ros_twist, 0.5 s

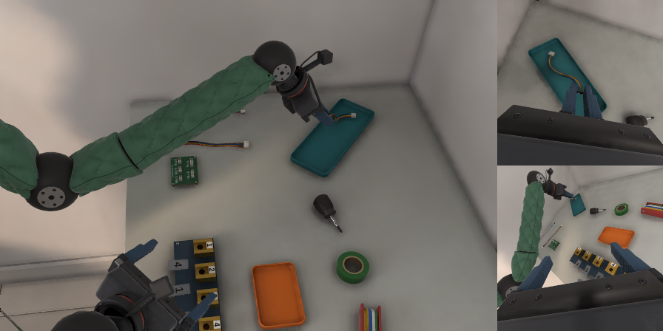R 597 -205 1008, 63 61 -48, 55 -78 -29, 110. L 1005 157 902, 61 -8 -79, -14 -99 0, 14. Camera 566 -634 1715, 21 64 -74, 96 -30 1

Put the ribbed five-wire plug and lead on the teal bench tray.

right_twist: {linear: {x: 0.000, y: 0.000, z: 0.000}, angular: {x: 0.00, y: 0.00, z: 0.00}}
right_gripper: {position: 0.110}
left_twist: {linear: {x: -0.050, y: -0.043, z: -0.104}, angular: {x: 0.00, y: 0.00, z: 0.00}}
left_gripper: {position: 0.000}
